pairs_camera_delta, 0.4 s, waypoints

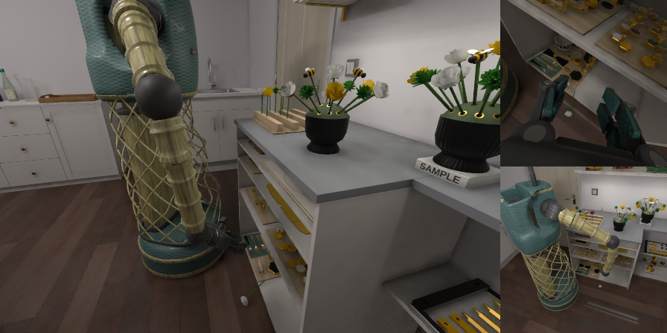R -57 335 979, 58 42 70, 63 32 -71, 62. Base. Camera 1146, -1 -92 -40

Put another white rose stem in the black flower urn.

position x=-2 y=+98 z=+54
